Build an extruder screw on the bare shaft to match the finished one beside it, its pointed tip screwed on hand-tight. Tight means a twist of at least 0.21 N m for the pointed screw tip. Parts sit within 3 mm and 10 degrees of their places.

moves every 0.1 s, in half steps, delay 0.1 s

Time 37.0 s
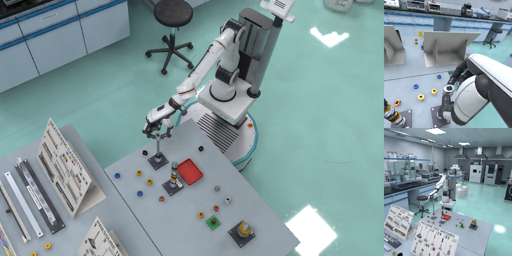C557 R489888482502591459400500495013t525542654i525588656m510564589r486560580l469559572e577811599

R500558502
R500576502
R500594502
R500602502
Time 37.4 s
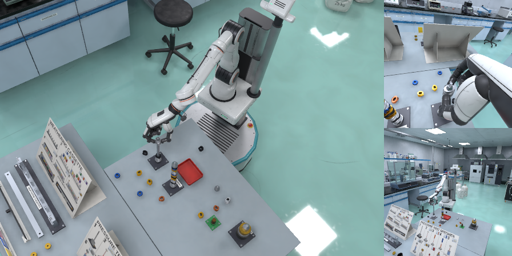C557 R489901482502591459400500495013t524542654i525588656m510564589r486560580l469559572e575812597

R500598502
R500590502
R500578502t501506498i501494498r500501499
R500554502t500502499i500498499r500501500
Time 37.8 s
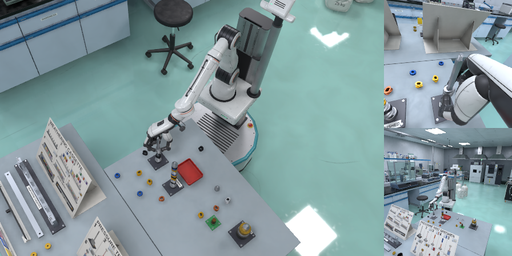C557 R489923482503591459400500495013t524542654i525588656m510564589r486560580l469559572e570814589

R500534502t500499500i500501500r500499500
R500514500500500500500t500499500i500501500r500499500
Rt500498500i500502500
Rt500498500i500502500
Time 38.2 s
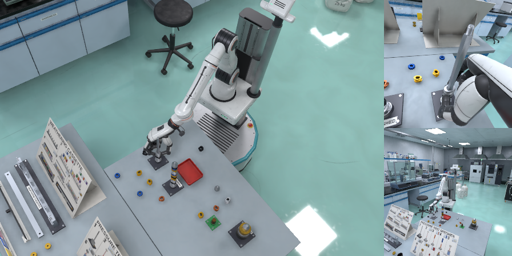C557 R489932482503591459400501495015t524541654i525590657m510564589r486560580l469559572e568815585

Rt499494500i499507499m500499502r500500502l500499502
Rt499493500i499509499m500499508r500499505l500499504
Rt500495500i499507500m500497511l501498508
Rm499499510r500498509l501499506
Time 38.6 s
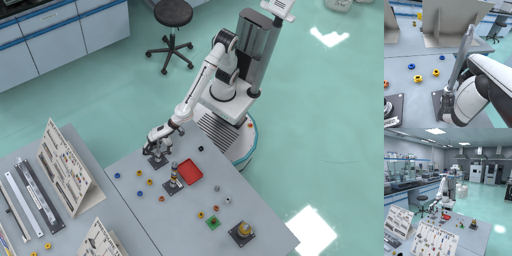C557 R489932482503591459400500495025t523534654i524598656m510563595r486559583l469558575e568815585

R500496506m499500507l501499503
R497490528500498500500r500499506l500500502
R491484548500496500500m500500503r500500503l500500502
R484486543500492500500r500500503l500500502
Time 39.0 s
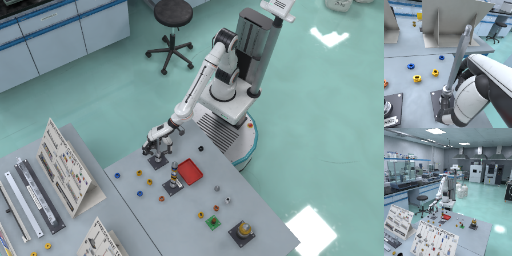C557 R489930486503591459400500494026t524533654i523599656m509562604r486557592l469557581e569814589

R480492526500488500500l501500502
R479496516500488498500l501500502
R479494514500488500500
R479492514500488500500l500499501
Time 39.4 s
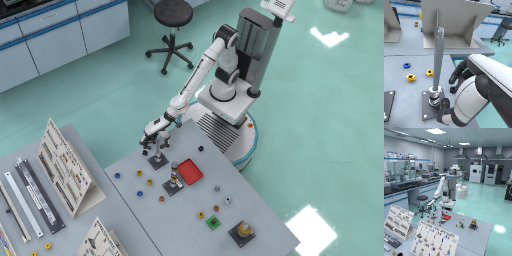C557 R485929491506591459401501487026t524533654i523599656m509562605r486557594l470557583e568813591

R481492513500488500500l500499501
R481494507500488500500
R480498503500490500500
R480498501500490500500
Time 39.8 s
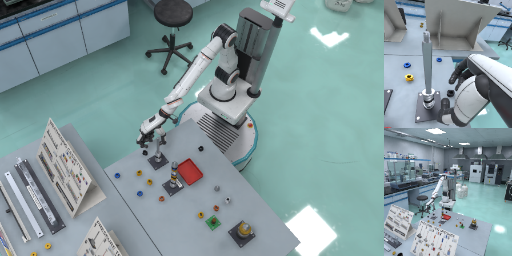C557 R481928493510591460403501478026t524533654i523600656m509562605r486557594l469556584e566814592

R482498502498490500500
R484498502499490502500
R482498502500490502500
R479498499500488500500
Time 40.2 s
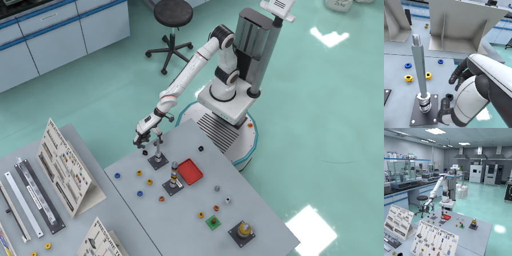C557 R476928493513591461405501469026t524533654i523600656m509562605r486557594l469556584e562815590

R472498497500482500500
R468498496498478500500
R465498490498474500500
R463498483498468500500
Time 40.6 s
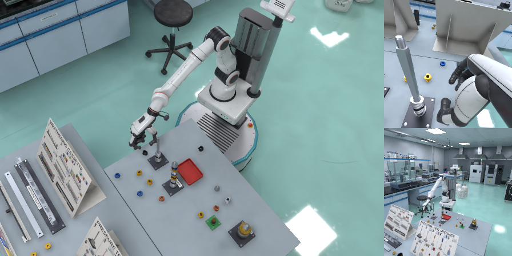C557 R470928492519591463410501456026t524533654i523600656m509562605r486557594l469556584e555818587

R461500475498466500500
R466502469498466500500
R472504464498464500500
R479506456498464500500
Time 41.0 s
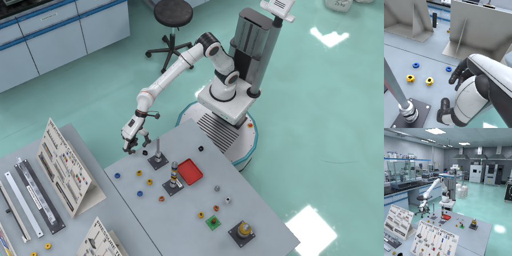C557 R464929487527591468422501437026t524533654i523600656m509562605r486557594l469556584e545823583

R485506450498464500500
R492508444498464500500
R496514441498466500500
R497522439498466500500
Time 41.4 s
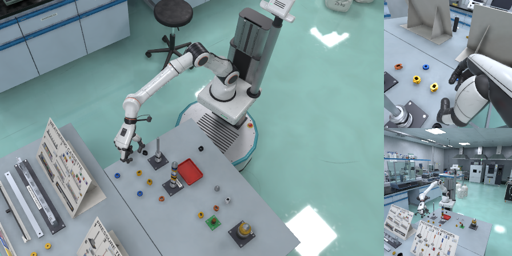C557 R460930476534591477443501418026t524533654i523600656m509562605r486557594l469556584e533834575

R503530446498470499500
R509540461498478499500
R511538477498488500500
R508520490
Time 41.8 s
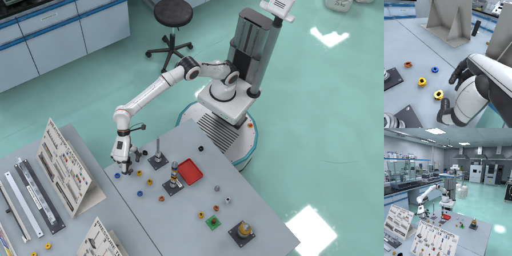C557 R461937465539591485463501407026t524533654i523600656m509562605r486557594l469556584e523850566

hold
hold
hold
R510520500t500503500i500499500
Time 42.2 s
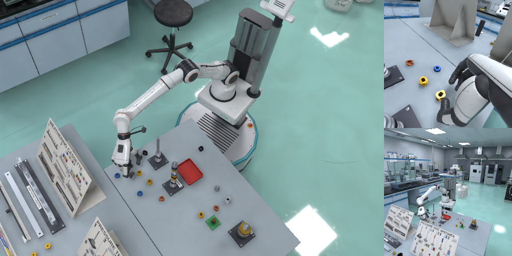C557 R461940464539591485464500407026t524533654i523600656m509562605r486557594l469556584e523851565

R519540495t500505500i501497499m500500498r500501498l501500499
R525548494t500506500i500495500m500500501r500501500l501500500
R521538495i500495500m500500501
R512520497i500496500m500500501r500500501l500500501
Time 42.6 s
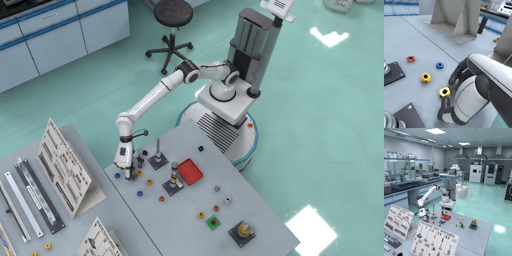C557 R465947463539591485464500407020t524538654i524597656m509562605r486557593l470556584e523852564

Rt500502500i500495500
R500498502i500495500
Rt501502500i501495500
Rt501503500i501495500
